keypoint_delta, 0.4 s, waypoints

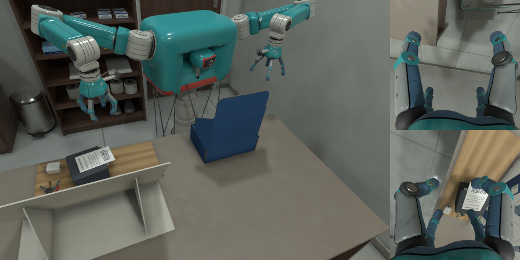R -298 506 664, 1 100 0, -2 0 -100, 70, tips 0 -42 123, 42 0 123, 0 41 123, -42 0 123. L 372 505 1033, 0 100 0, -98 0 21, 126, tips 0 73 123, 72 0 123, 0 -73 123, -73 0 123. Base. Camera 1531, 4 65 76, 100 -6 0

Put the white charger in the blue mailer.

R380560421525501488471500507t500500500i500500500m500500500r500500500 L500500500t500500500i500500500m500499500r500500500 B500500500
